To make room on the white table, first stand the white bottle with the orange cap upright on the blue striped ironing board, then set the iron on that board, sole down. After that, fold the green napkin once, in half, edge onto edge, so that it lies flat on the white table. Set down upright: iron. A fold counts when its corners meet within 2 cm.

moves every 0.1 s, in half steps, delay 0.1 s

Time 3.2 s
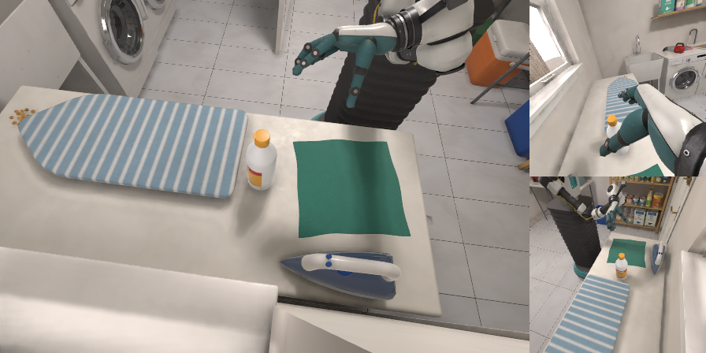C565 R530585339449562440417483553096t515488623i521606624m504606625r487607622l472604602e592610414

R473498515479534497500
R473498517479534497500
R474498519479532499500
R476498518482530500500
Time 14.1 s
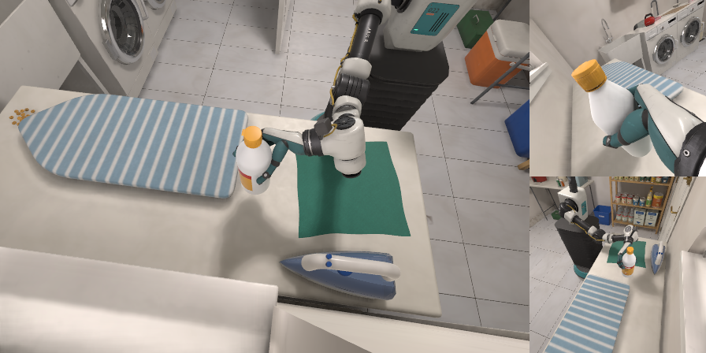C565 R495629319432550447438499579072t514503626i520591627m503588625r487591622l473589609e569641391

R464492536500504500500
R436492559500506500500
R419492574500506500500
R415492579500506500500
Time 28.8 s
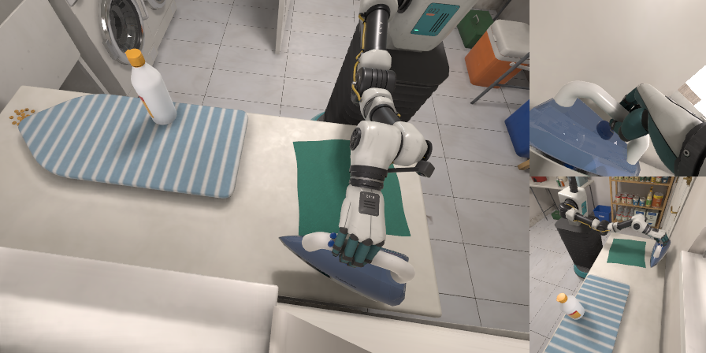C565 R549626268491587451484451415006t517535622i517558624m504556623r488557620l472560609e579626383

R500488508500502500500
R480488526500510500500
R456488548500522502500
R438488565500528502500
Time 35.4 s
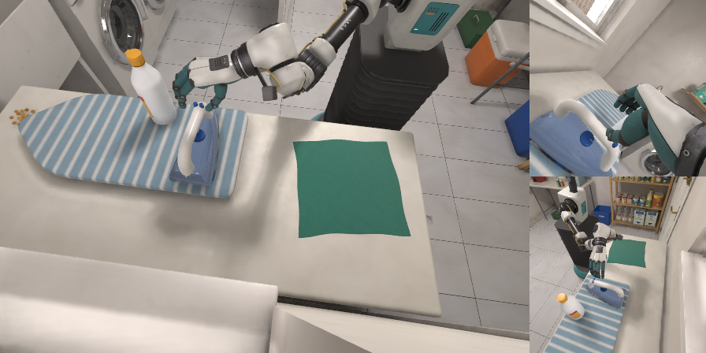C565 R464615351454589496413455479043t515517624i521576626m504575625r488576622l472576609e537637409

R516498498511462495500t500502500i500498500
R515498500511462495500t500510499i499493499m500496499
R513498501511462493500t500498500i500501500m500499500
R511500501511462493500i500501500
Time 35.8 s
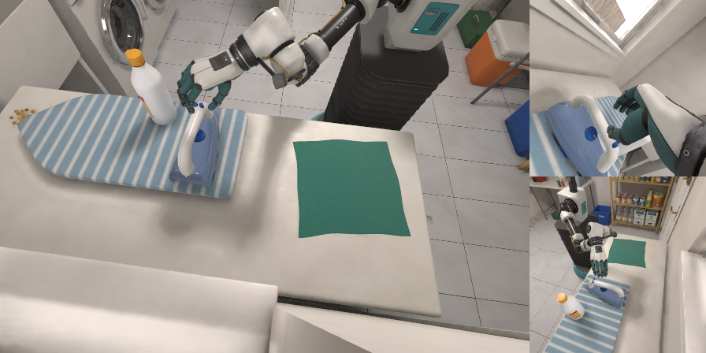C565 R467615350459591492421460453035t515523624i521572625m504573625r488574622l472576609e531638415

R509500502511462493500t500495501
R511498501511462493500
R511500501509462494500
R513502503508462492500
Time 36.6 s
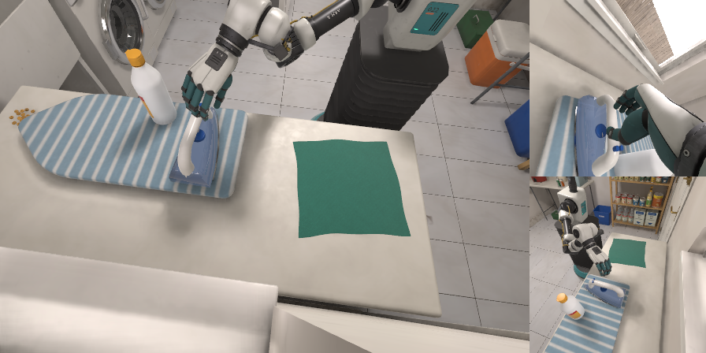C565 R471618351474596488453477415038t515520625i521573625m504573625r488574622l472576609e520632429

R534514504506464492500
R540516502506464492500
R546522501508462492500
R550526502508462492500
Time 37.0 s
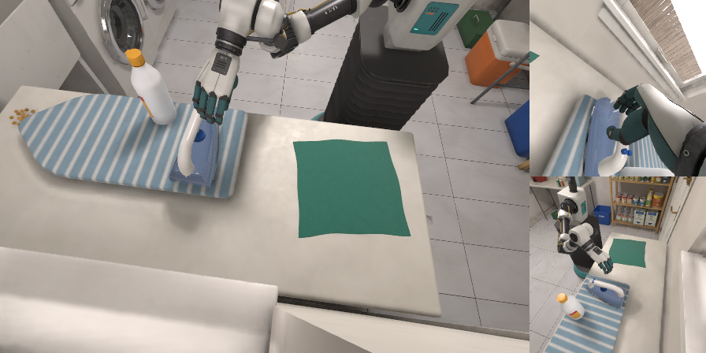C565 R478622351483598488476484404038t515520625i521573625m504573625r488574622l472576609e516630435

R556532502508462492500
R561536503509462494500
R565538502509462494500
R569540503507460494500
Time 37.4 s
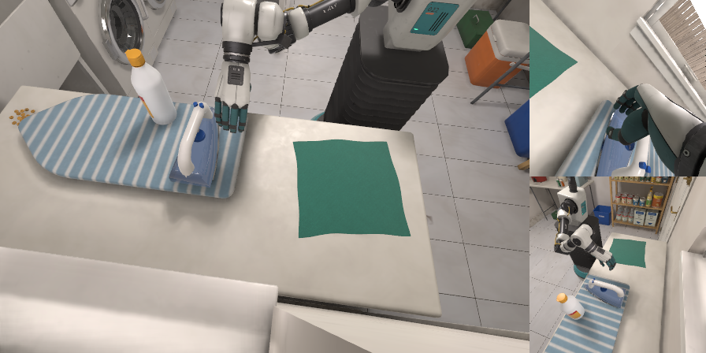C565 R489629351491599491502491400038t515520625i521573625m504573625r488574622l472576609e515629440

R572544507506460492500
R575546510507462494500
R578548514509462494500
R580548515506462492500
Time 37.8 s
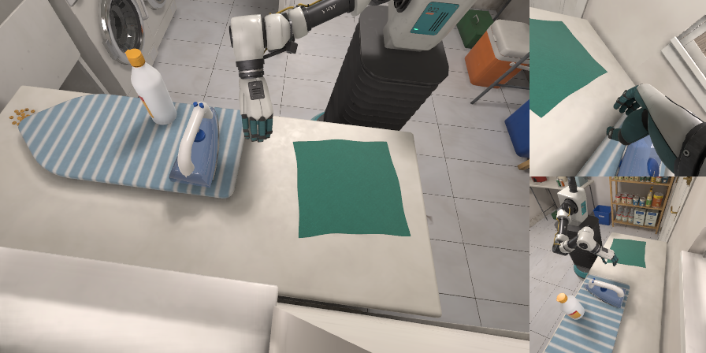C565 R503639352497600495529496404038t515520625i521573625m504573625r488574622l472576609e515631444

R581550521506462492500
R581550525506462492500
R581550529506462490500
R581550529505462488500
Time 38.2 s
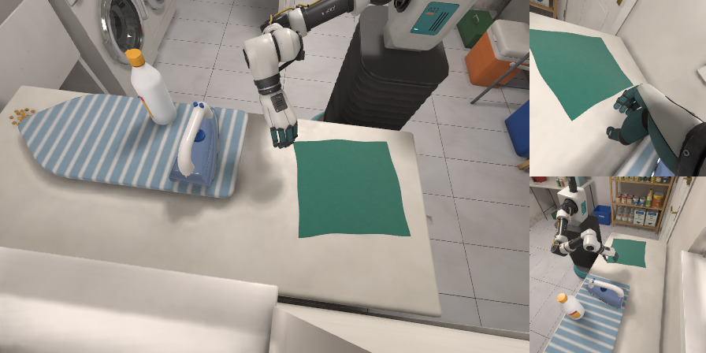C565 R519649356502600499553498415038t515520625i521573625m504573625r488574622l472576609e515635447

R569544528504470491500
R551540522502478493500
R528538514501488496500
R512538507501494498500
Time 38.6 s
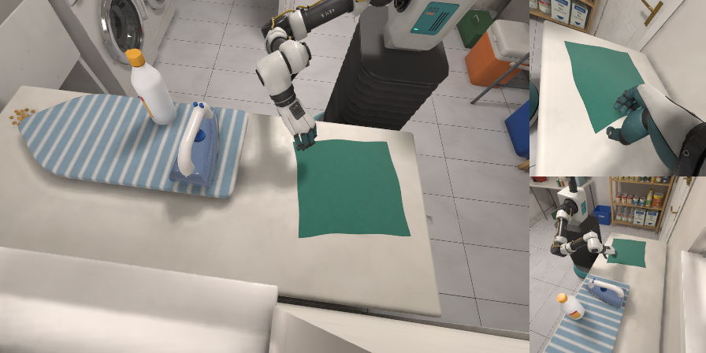C565 R533659362508600503570497429038t515520625i521573625m504573625r488574622l472576609e516638450

R503524503
hold
hold
hold
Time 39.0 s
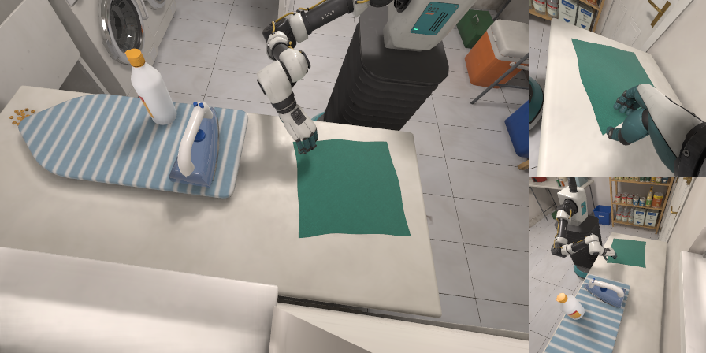C565 R534665362509600504572497430038t515520625i521573625m504573625r488574622l472576609e517641451

hold
R502496500
hold
R502496500
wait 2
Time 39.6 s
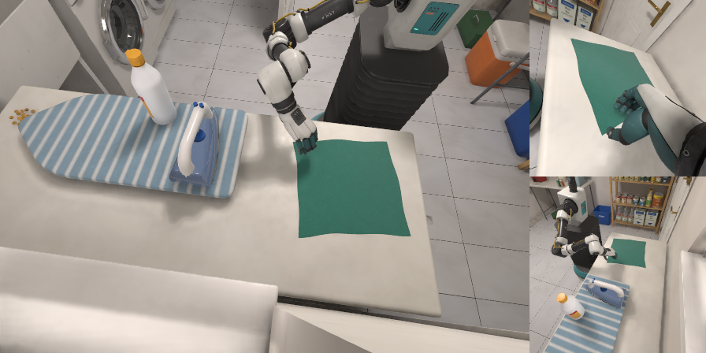C565 R534665362509600504572496430038t515520625i521573625m504573625r488574622l472576609e518641451

hold
R504514501500498500500
R507530502500494500500
R509534502
R507526502498496500500
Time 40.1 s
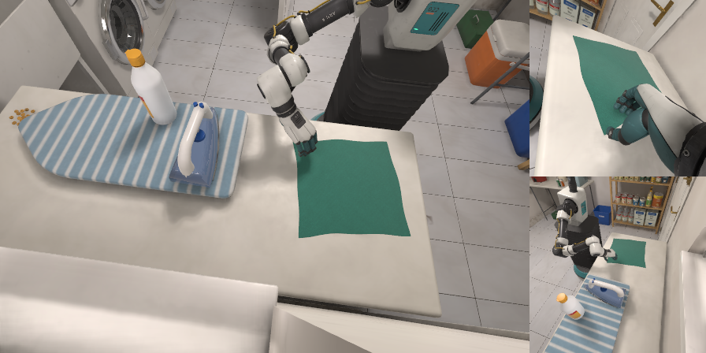C565 R535669362509599505573496432038t515520625i521573625m504573625r488574622l472576609e519643450

R504520501
R502514501
R502506501
hold
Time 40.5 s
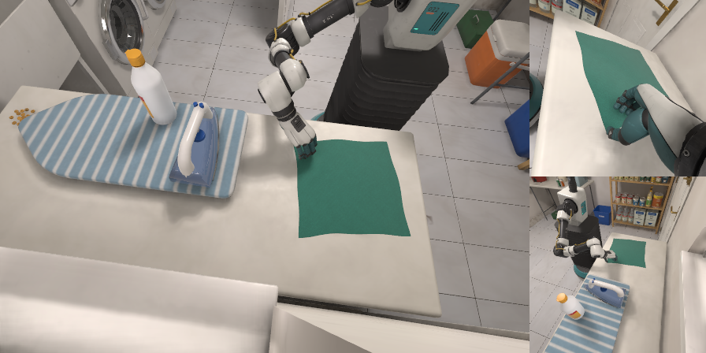C565 R535673362508600504574496433038t515520624i521573625m504573625r488574622l472576609e520646451

hold
R502502501
R502500501t499500500
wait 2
R504500501t499505500i500496500m500495500r500495500l500494500
R504500499
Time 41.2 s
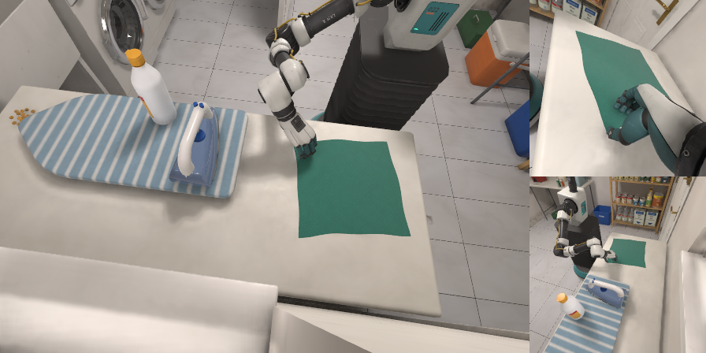C565 R535673362508600504574497433037t515520624i521573625m504573625r488574622l472576609e520646451

R506500499t500505500i500495500m500495500r500495500l500494500
R507500496t500504500i500496500m500495500r500495500l500495500
R509500496t500504500i500496500m500495500r500495500l500495500
R509500496498500499500t500504500i500496500m500495500r500495500l500495500
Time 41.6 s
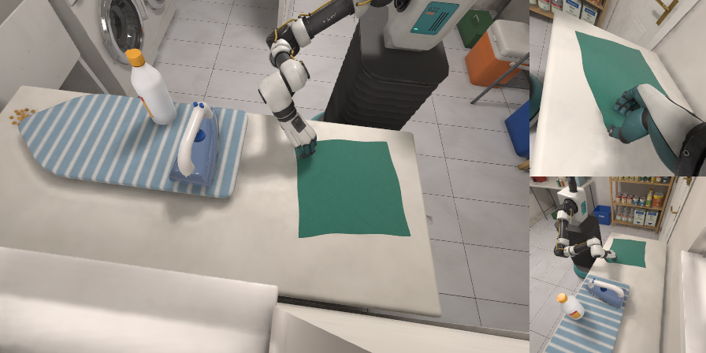C565 R536673362508600504574496433027t515525624i521567625m504567625r488568622l472569609e521647450

R508500498497500497500t500504500i500495500m500495500r500495500l500495500
R508500498t499504500i500495500m500495500r500495500l500495500
R507500496t499504500i500495500m500495500r500495500l500495500
R507500496498500499500t499504500i500495500m500495500r500495500l500495500
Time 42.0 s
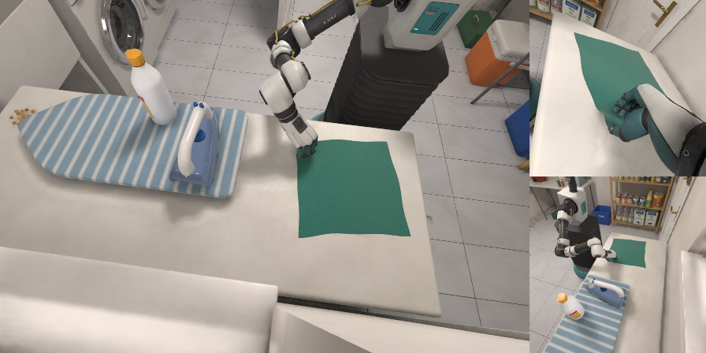C565 R537672361510599503574495433017t516529624i521562625m504560625r488561622l472562609e521647449

R507500496t500504500i500495500m500495500r500495500l500495500
R507498496t500504500i500495500m500495500r500495500l500495500
R509498496t500504500i500495500m500495500r500495500l500495500
R507498496t499504500i500495500m500495500r500495500l500495500
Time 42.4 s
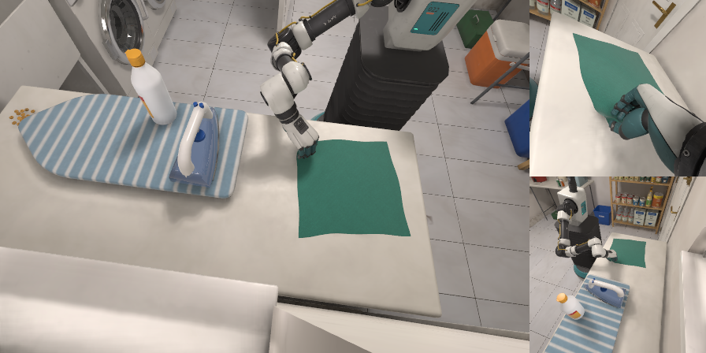C565 R538673360510599502574494433006t516534624i521556625m504554625r488555622l472556609e522648448

R506498499t499504500i500494500m500495500r500495500l500495500
Rt499505500i500494499m500496500r500495500l500496500
R504498501t500506500
Rt500504500i500497499m500499500
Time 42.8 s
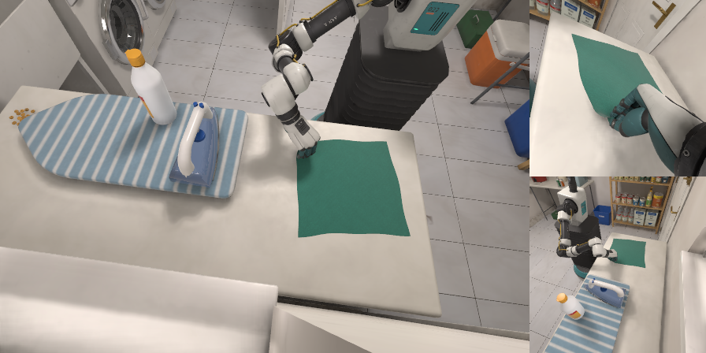C565 R539672359510599502574494433000t515537625i521551626m504548625r488549622l472550609e523649448

Rt502519493i498488495m501494497
R502498501t504534483i497480490m501490494
R504482499t506544473i496473486m502487492
R505462495499502502500t506543474i497473486
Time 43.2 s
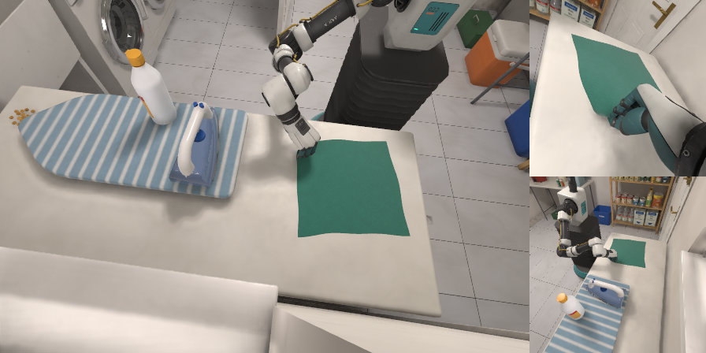C565 R539672359510599502574494433000t515539625i521551626m503547625r488547622l472549609e523649447

R509446485497504511500m503489494
R511442477494506518500
R514446472492506518500t507541475
R511452477494506516500m502488493
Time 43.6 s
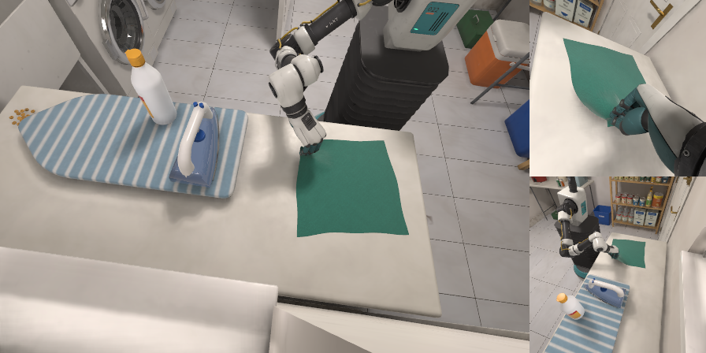C565 R540663355502600499572498431000t515541624i522550626m503547625r488547622l472549609e524649443

R507470486496504509500
R503486495
hold
hold
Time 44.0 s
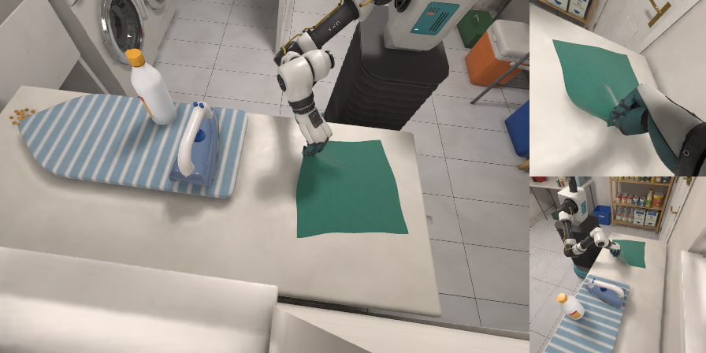C565 R540658352497600497571500429000t515541624i522551626m504547625r488547622l472549609e528651436

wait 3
R503498503
hold
R502498501499500502500
hold
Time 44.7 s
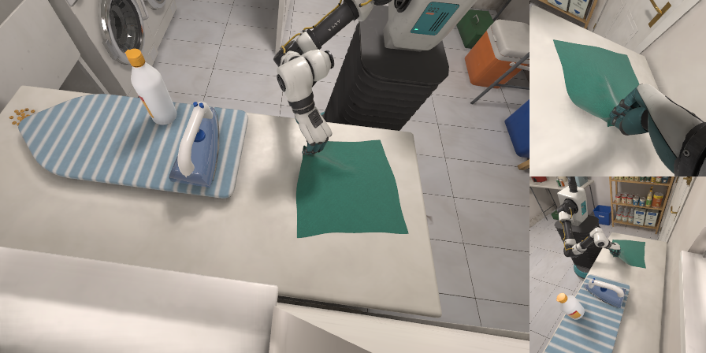C565 R540658352497600497571500429000t515541624i522551626m504547625r488547622l472549609e528651437

hold
hold
hold
R513484495495510495500
R523472486489520488500
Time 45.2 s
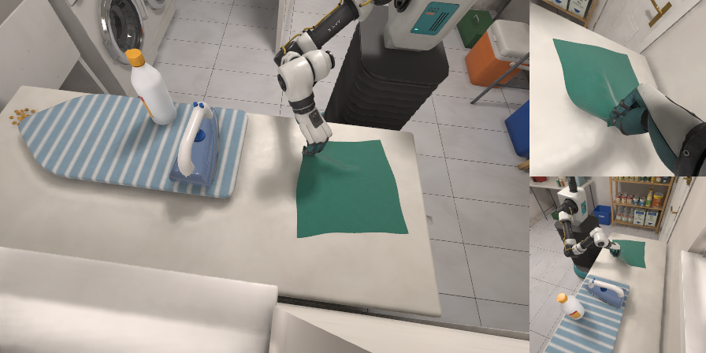C565 R540658352496600496571500429000t515541624i522551626m504547625r488547622l472549609e528651437

R531464482484528485500
R532464480484532484500
R534464479484532484500
R534464479484530484500
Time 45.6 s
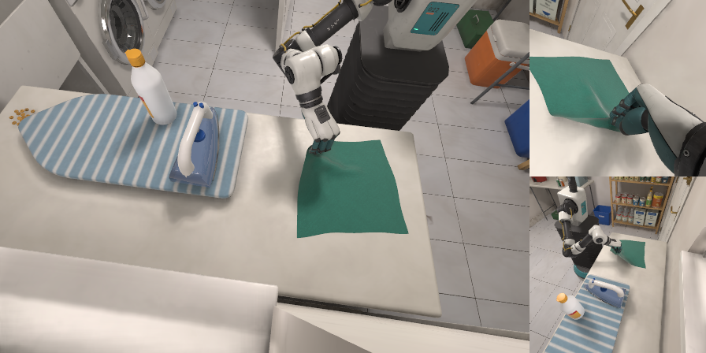C565 R546652348505599486555486417000t515541624i522551626m504547625r488547622l472549609e527652439

R531466482484528487500
R525472485487524489500
R516484492492514494500
hold
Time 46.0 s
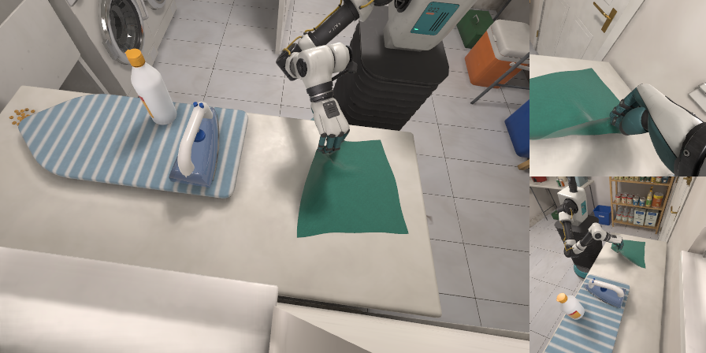C565 R552646344510596475537473411000t515541624i522551626m504547625r488547622l472549609e530655439

hold
hold
hold
R517502477503506497500
R534510454505512497500
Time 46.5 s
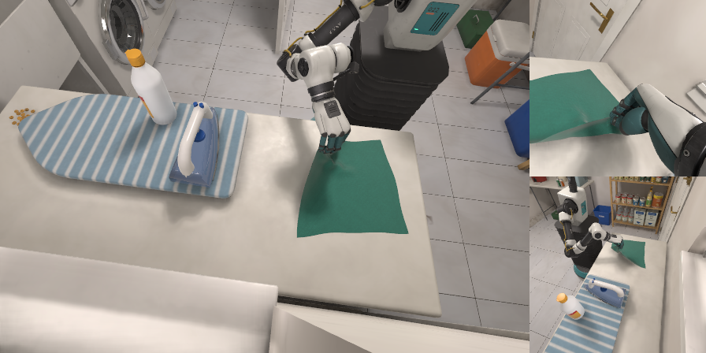C565 R552646343510596475536473411000t515541624i522551626m504547625r488547622l472549609e531656439

R551516434509518494500
R558518428509520494500
R562518425511522493500
R561520423511522495500
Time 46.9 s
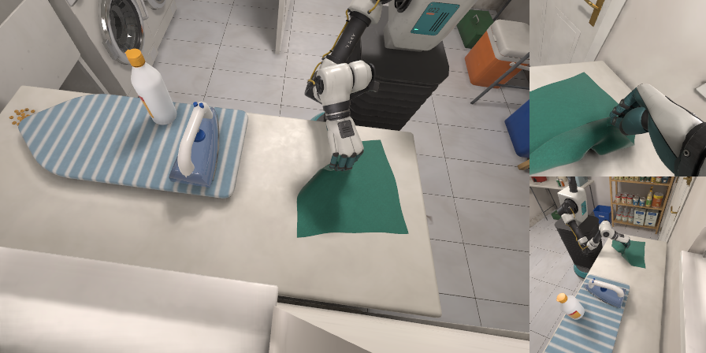C565 R562650330512597479524476406000t515541624i522551626m504546625r488547622l472549609e556666419

R563520420511522493500
R563520420511522493500
R563520420511524493500t506541475
R563520420509524496500
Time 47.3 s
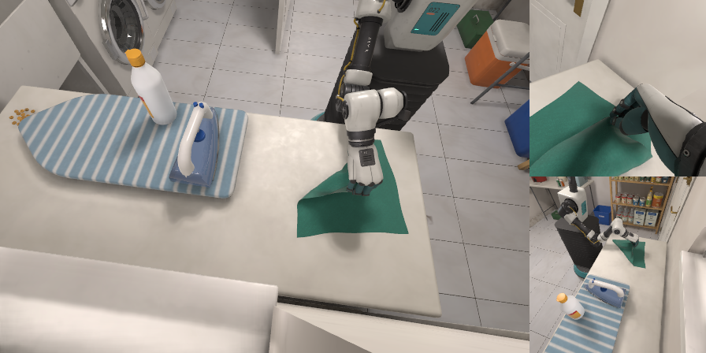C565 R574655314515598485508484402000t516541624i522551626m504546625r488547622l472549609e581663404

R554518429507520496500
R545514441505516497500
R528506464503510497500
R515500486
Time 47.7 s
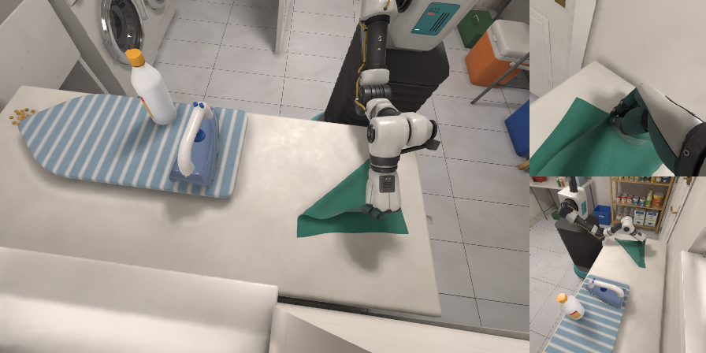C565 R584659301517598489495489401000t516541624i522551626m504546625r488547622l472549609e594655397

R504498499500502500500
hold
hold
R492502484498512499500
R481508466498524499500
